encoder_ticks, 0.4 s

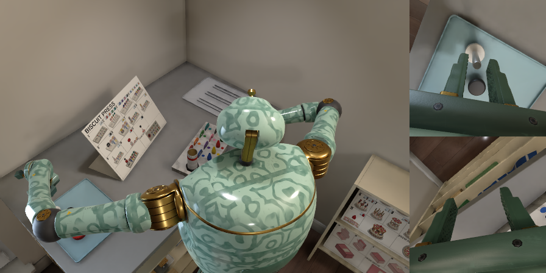R joints 83 53 -104 121 97 -88 94, 366 -225 105, 1 0 -100, -6 100 0, 58. L joints 53 75 -62 73 95 -77 -114, 448 618 113, 18 17 -97, 70 -72 0, 26. Torso joints 418. Base. Camera -416 314 1215, 63 -26 -73, -37 -93 2
2990,2653,861,3422,3154,1046,3115,58,2647,2898,1346,2879,3130,1173,749,26,418,0,0,2048

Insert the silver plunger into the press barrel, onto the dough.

2990,2653,861,3422,3155,1046,3115,58,2619,2867,1340,2836,3103,1226,722,26,418,0,0,2048
